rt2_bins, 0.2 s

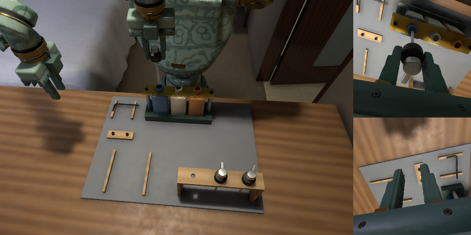R 497 -277 236, 1 -1 -100, -100 -9 -1, 25. L 366 -28 284, 0 0 -100, -18 98 0, 31. Base. Camera 853 119 695, -57 -11 -82, -17 99 -1

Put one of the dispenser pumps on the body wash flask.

0 128 128 128 128 128 128 198 128 127 121 128 128 128 254 128 128 128
